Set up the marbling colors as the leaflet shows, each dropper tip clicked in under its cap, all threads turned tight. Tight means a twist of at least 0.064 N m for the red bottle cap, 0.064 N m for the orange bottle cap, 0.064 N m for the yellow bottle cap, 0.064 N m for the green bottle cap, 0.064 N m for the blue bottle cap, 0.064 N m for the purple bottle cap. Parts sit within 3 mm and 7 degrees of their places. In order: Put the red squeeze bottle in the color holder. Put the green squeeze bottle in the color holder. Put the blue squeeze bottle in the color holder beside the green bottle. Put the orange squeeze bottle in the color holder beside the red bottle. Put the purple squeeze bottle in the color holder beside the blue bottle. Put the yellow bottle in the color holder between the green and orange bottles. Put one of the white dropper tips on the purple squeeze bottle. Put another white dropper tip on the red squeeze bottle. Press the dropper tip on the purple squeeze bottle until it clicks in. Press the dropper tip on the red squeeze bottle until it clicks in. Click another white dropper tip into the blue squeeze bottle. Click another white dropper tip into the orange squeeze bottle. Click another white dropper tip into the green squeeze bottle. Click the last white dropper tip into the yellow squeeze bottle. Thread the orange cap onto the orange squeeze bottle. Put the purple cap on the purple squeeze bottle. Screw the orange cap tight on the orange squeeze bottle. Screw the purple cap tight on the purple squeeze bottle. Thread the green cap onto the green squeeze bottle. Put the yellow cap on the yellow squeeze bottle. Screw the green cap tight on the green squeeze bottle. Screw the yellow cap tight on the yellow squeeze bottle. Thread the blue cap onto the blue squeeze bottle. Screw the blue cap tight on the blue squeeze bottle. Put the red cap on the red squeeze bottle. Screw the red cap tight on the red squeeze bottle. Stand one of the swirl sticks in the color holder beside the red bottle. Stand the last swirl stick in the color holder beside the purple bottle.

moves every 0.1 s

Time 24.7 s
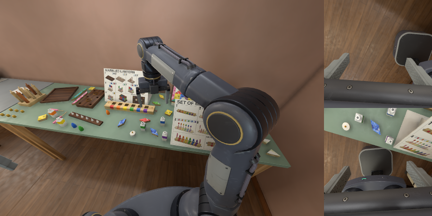C543 R491582347500600500598500521110e535535283 L359600281500600500598500521110e420537232

R501499499 L501499499
R502497499 L501496499
R502491499e500491500 L501490499e500491500
R502482499e500482500 L502482499e500482500
R501475499e500477501 L502475499e500477500
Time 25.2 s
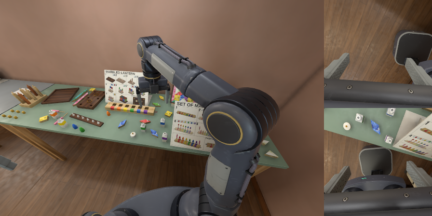C543 R491581346500600500598500521110e535537283 L359599281500600500598500521110e421538232

R501473499e499478501 L501473499e500478500
R501474500e499478501 L501473500e500478500
R501477499e499479500 L502476500e500478500
R502478499e500478500 L501478499e500478500
R502481499e501478499 L501481499e500478500
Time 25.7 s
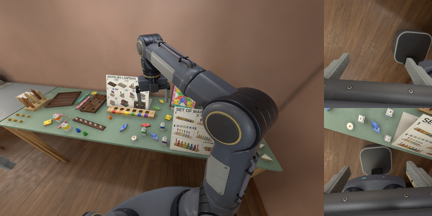C543 R491580347500600500598500521110e535537283 L359598281500600500598500521110e421538232

R502488499e501482499 L502488499e500482500
hold
R501499499
hold
hold
L501498499
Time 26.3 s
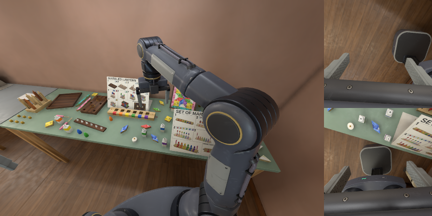C543 R491582347500600500598500521110e535535283 L359600281500600500598500521110e421537232

B501498498
B505491492
B511480482
B518469472
B523460463
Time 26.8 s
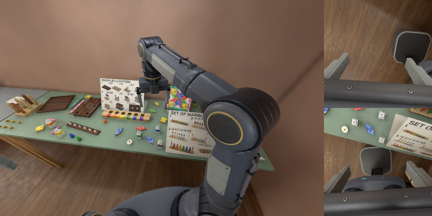C543 R492582347500600500598500521110e539535285 L360600281500600500598500521110e424537235

B526452456
B529445451
B530443449
B531442447
B530442448
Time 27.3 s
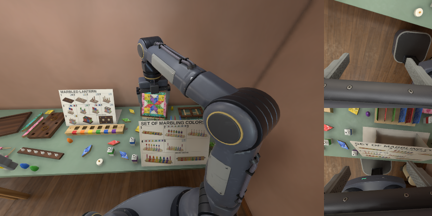C543 R492582347500600500598500521110e539535284 L360599281500600500598500521110e423537235

B529446452
B525453457
B520462465
B515472475
B510484485
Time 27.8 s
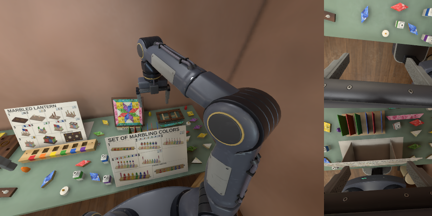C543 R491582346500600500598500521110e534535281 L359599280500600500598500521110e420536231

hold
hold
hold
hold
hold
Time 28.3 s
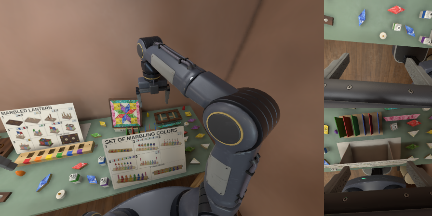C543 R491582346500600500598500521110e535535283 L359600281500600500598500521110e421537232

R505510504500501500460 L506510503500500500460
R509521508500504500460 L510523505500500500460
R513532517500512500460 L515537508500500500460
R515538524500520500460 L519546511500500500460
R516543529500527500460 L521552513500501500460
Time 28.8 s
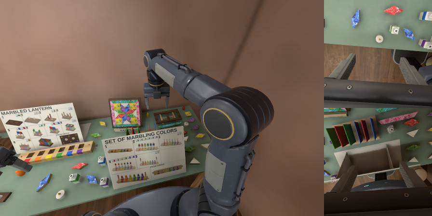C543 R495592352500600500600500509083e534536286 L363611284500600500598500521086e420537233

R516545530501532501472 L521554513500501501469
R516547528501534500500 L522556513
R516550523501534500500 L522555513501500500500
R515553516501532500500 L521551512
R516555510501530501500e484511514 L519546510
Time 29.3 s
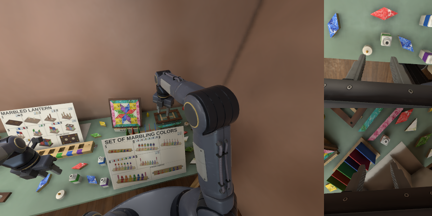C543 R503620367500600500585499448048e527541295 L375643292500600500598500520048e413539240

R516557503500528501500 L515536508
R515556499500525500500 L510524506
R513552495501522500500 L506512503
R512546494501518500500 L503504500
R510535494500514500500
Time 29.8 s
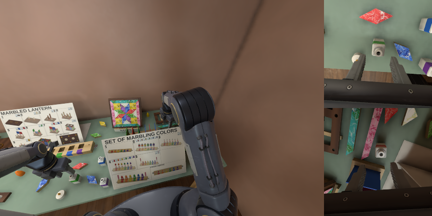C543 R510649367500600500555500416048e520547302 L380655295500600500598500520048e409541246

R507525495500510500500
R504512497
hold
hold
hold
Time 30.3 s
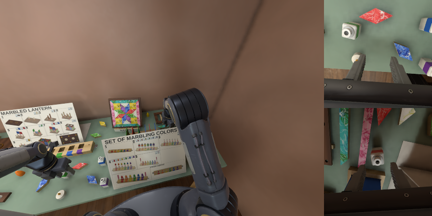C543 R512655366500600500547500412048e518549304 L380655295500600500598500520048e409541246

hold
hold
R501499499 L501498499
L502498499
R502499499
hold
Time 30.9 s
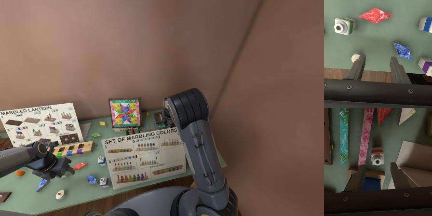C543 R512655366500600500548500412048e518549304 L380655294500600500598500520048e409541246

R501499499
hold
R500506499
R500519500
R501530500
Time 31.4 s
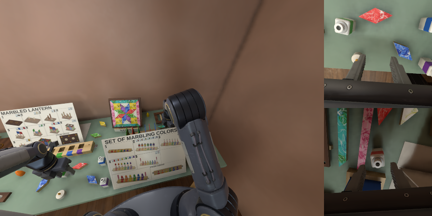C543 R512660366500600500548500412048e517550306 L380655295500600500598500520048e409541246

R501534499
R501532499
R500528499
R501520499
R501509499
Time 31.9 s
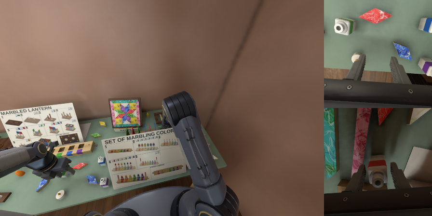C543 R512675366500600500548499412048e515558313 L380655294500600500598500520048e409541246

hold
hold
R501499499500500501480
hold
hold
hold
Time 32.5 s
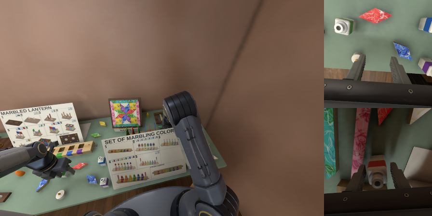C543 R512675366499600500548500412041e515558313 L380655294500600500598500520048e409541246

hold
R501500500
hold
R501500499500500500495
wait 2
L488500503500503500500
L473502508500506500500
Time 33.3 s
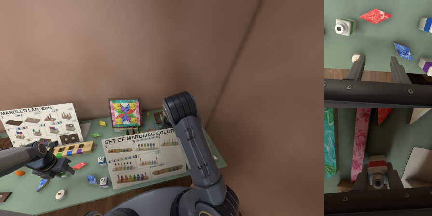C543 R512675366499600499548500412031e515558314 L378655295500600500598500518048e408542247

L460503513500508500500
L454503515500509500500
L459503513500508501500
L471502509500505501500
L485500504500503501500
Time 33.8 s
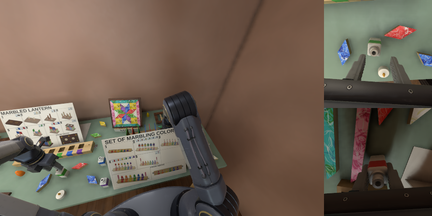C543 R512675366500600499548500412031e515558313 L358657302500600499600500505048e398549255

hold
hold
hold
hold
hold
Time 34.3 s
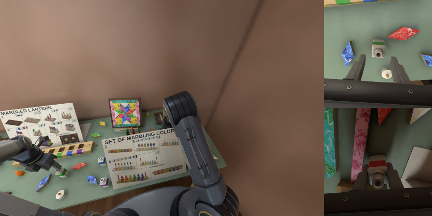C543 R512675366499600499548500412031e515558313 L357657302500600499600500504048e398550256

L502511499501499500500
L502522499
L501530499500499500500
L500530500
L501527499
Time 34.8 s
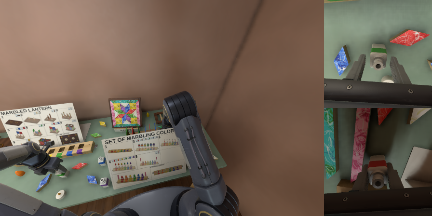C543 R512675366500600499548500412031e515558313 L357670302500600500600500505048e394554260

L501521499
L501512499
hold
hold
L502499500500500500480
hold
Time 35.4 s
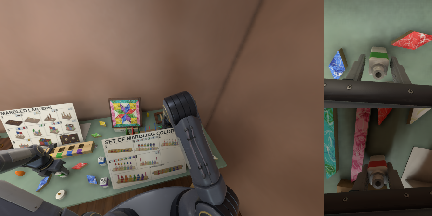C543 R512675366499600499548500412031e515558313 L357675302500600500600500505048e391557262

hold
hold
hold
hold
hold
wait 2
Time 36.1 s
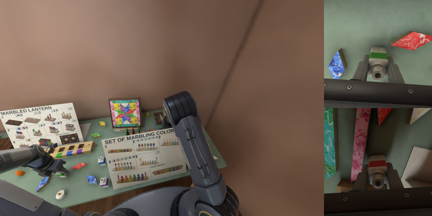C543 R512675366499600499548500412031e515558313 L357675302500600500600500505032e391557263

hold
hold
L501499499500500500495
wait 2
R501489500 L502487500
R500476501501499500500 L506474503
R499462502501498500500 L518467510500501500500
R497453503500497500500 L531467517500503500500
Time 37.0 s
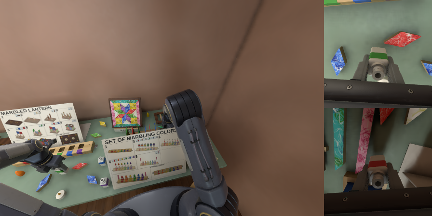C543 R512666366500600500549500413031e517553309 L360666304500600500600500505032e395553260

R494446505500495500500 L542470522500509500500
R492446505500493500500 L548475524500515500500
R485449504500489500500e502490485 L550482524500521500500
R476456502499484500500 L547489522500524500500
R464470498499478500500 L537495516500520500500
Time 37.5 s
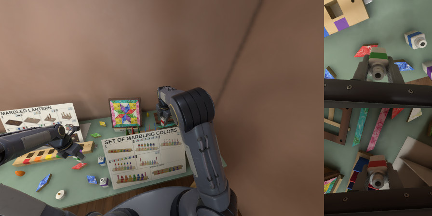C543 R502638369499600500566500425031e519546300 L385655317499600500596501472032e404546259

R457484494500474500500 L526497511500512500500
R453494491500471500500 L514499506500506500500
R456499490500473500500 L505499501
R464501490500478500500
R476501492500486500500
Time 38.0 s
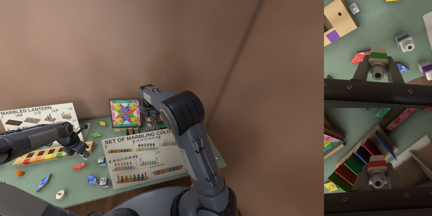C543 R482636365500600499591499459031e514548299 L390655319499600500593501464032e405546260

R489500496500493501500
hold
hold
R502500499500500500500
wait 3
R502500499
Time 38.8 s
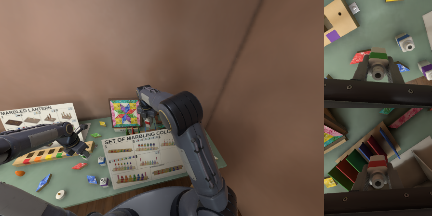C543 R479636364500600499594500465031e513549299 L390655319499600500593501464032e405546260

hold
hold
hold
B500501500
B500506500
B500513500
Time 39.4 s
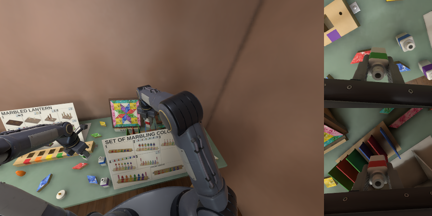C543 R479636364500600499594500465031e513549299 L390654319499600500593501464032e405546260

B500520500
L499500499 B500527500
B499534500
B499540500
B500546500
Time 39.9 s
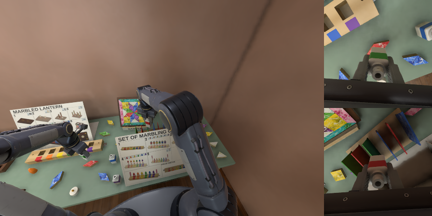C543 R479636364500600499594500465031e512549299 L390655319499600500593501464032e405546260

B500551500
B499557500
B499562500
B499566500
B499568500
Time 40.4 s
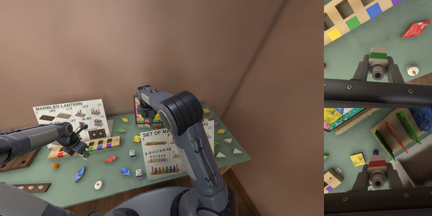C543 R479636364500600499594500465031e513549299 L390655320499600500593501464032e405546261

B499570500
B499573501
B499575501
B499575500
B500575500
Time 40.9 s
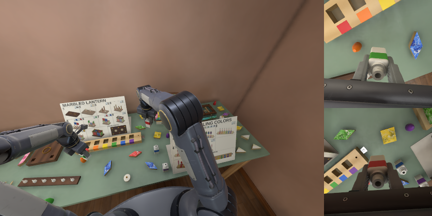C543 R479636364500600499594500465031e517549300 L390655320499600500593501464032e409546261

B500576500
B499573500
R501499499 B499570500
B499569500
B499566501
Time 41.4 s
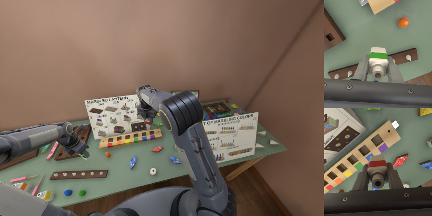C543 R479636364500600499594500465031e516549300 L390655320499600500593501464032e409546261

B499562501
B500557500
B500552500
B499547500
B499540500
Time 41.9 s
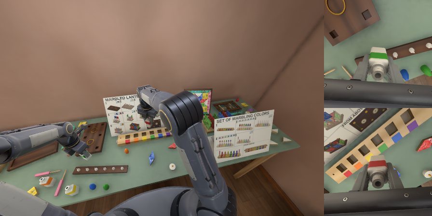C543 R479636364500600499594500465031e514549299 L390655320499600500593500464032e406546261

B500535500
B500528500
B500522500
B499514500
B500507500
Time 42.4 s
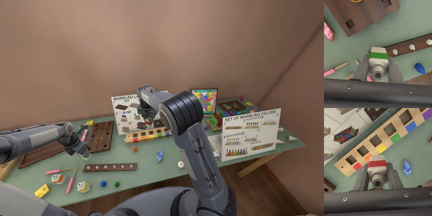C543 R479636364500600499594500465031e514549299 L391655320499600500593500464032e406546261

hold
hold
hold
hold
R492506498500496500500
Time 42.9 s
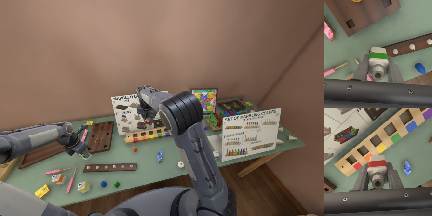C543 R479636364500600499594500465031e513549299 L390655320499600500593501464032e405546261

R484514498500491500500
R474522498500486500500
R467527498500483500500
R461531497500480500500
R458534497500478501500
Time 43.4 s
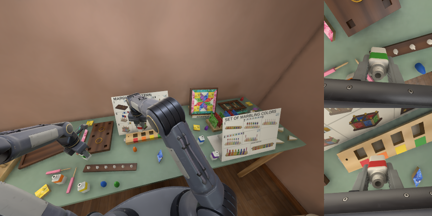C543 R462650363501600499600499494031e504557304 L390655320499600500593501464032e405546261

R461532497501480501500
R466528497501482501500
R475520498500486501500
R484513499500491501500
R492507499500495501500
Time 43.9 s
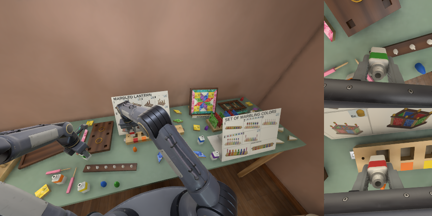C543 R448662362500600499598500520031e495570309 L390655319499600500593501464032e405546260

hold
R501499499500500500500
hold
hold
R508500502
R515501505
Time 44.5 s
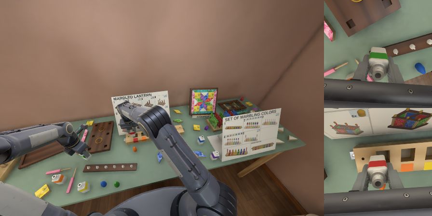C543 R449662363500600499598500521031e495570309 L390655320499600500593501464032e405546261

R513501504
R506500501
hold
R501499499501500500500
R501499499
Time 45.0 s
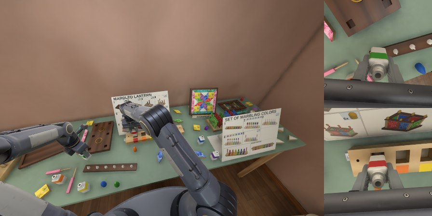C543 R451663364500600499598500520031e496569310 L390655319499600500593501464032e405546260

hold
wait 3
R501498500
hold
hold
R501500499
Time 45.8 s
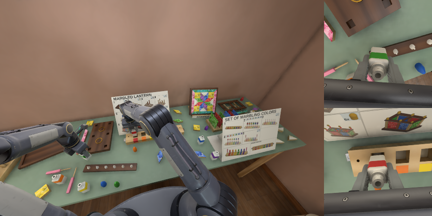C543 R451662364500600500598500520031e496569310 L390655319499600500593501464032e405546260

hold
R501500499
R501502499
R501504499
R502505499
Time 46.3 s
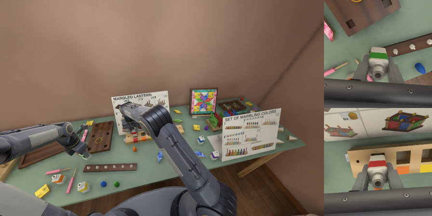C543 R451664364500600500598500520031e496570310 L390655319499600500593501464032e405546260

R502505499
R501505499
R501505499
R501504499
R501504499
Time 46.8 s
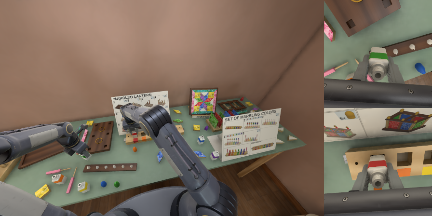C543 R451667364500600500598500520031e495571311 L390655319499600500593501464032e405546260

R501505499
R501505499
R501505499
R501505499
R501504499
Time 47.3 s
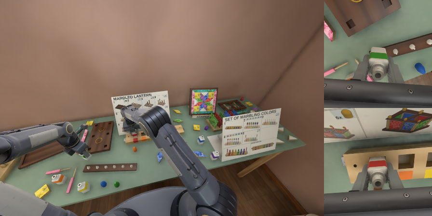C543 R451670364500600500598500520031e494572311 L390655319499600500593501464032e405546260

R501504499
R501505499
R501505499
R501505499
R501503499
